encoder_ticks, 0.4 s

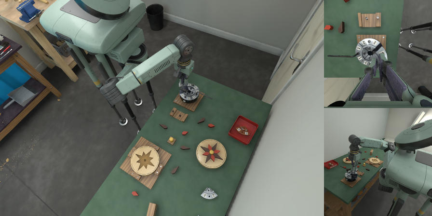R joints 72 116 -56 123 -49 100 153, 533 9 167, 0 1 -100, -100 1 0, 6. Torso joints 571. Base. Camera 838 -527 996, -34 35 -87, 84 54 -11
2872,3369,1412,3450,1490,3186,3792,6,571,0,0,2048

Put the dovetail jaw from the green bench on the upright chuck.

2873,3355,1376,3487,1460,3150,3800,0,571,0,0,2048
